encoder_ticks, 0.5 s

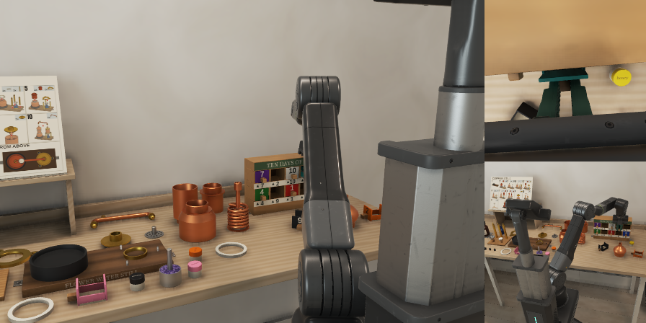R joints 26 51 42 5 77 -27, 669 -350 129, 20 0 -98, 0 -100 0, 12. Torso joints 312. Base. Camera -522 434 506, 89 -39 -23, -40 -92 0
2346,2626,2526,2109,2920,1741,12,312,0,0,2048

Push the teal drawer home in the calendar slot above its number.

2338,2659,2466,2107,2947,1753,24,312,0,0,2048
